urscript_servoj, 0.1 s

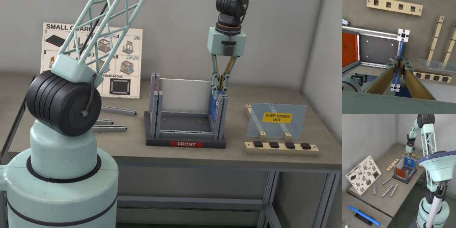R joints 46 34 110 0 37 -46, 528 -509 168, 0 1 -100, 0 -100 -1, 3. Torso joints 161. Base. Camera -1125 -116 888, 89 -12 -44, -9 -99 9
servoj([0.7979, 0.5849, 1.9146, 0.0051, 0.6469, -0.8030])
rq_move(251)
set_torso([0.161])
set_base([0.000, 0.000, 0.0000])

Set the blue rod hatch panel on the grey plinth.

servoj([0.7975, 0.5940, 1.9232, 0.0043, 0.6247, -0.8030])
rq_move(255)
set_base([0.000, 0.000, -0.0001])
